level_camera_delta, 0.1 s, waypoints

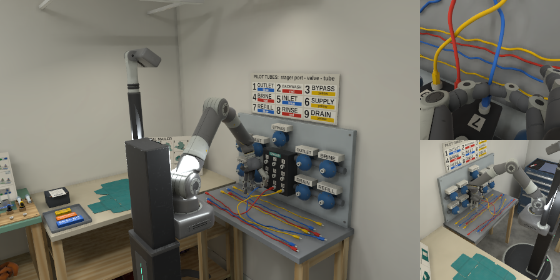R 256 701 1761, 27 93 -26, -63 37 69, 0, tips 0 -12 157, 30 95 176, 0 7 160, -30 95 176. Base. Camera 810, -1 23 97, 100 4 0

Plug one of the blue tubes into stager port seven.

R508500506500500500500t500511493i500500500m500480487r500500500 B500500500
